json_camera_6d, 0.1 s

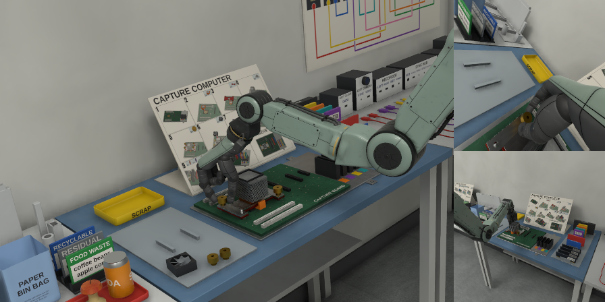R -13 115 1496, 17 92 36, -90 0 43, 15, tips 21 32 149, 21 78 150, 8 54 84, -14 50 75. Base. Camera 1493, -11 -93 -36
{"arm": {"position": [-0.013, 0.115, 1.496], "rotation": [-0.398, 0.395, -0.828, -0.901, 0.000, 0.434], "gripper": 0.015, "thumb": [0.021, 0.032, 0.149], "index": [0.021, 0.078, 0.150], "middle": [0.008, 0.054, 0.084], "ring": [-0.014, 0.050, 0.075]}, "base": [0.000, 0.000, 0.000]}

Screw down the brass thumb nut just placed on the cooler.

{"arm": {"position": [-0.013, 0.115, 1.496], "rotation": [-0.399, 0.395, -0.828, -0.901, 0.000, 0.434], "gripper": 0.010, "thumb": [0.006, 0.037, 0.149], "index": [0.035, 0.074, 0.150], "middle": [0.008, 0.054, 0.083], "ring": [-0.014, 0.050, 0.075]}, "base": [0.000, 0.000, 0.000]}
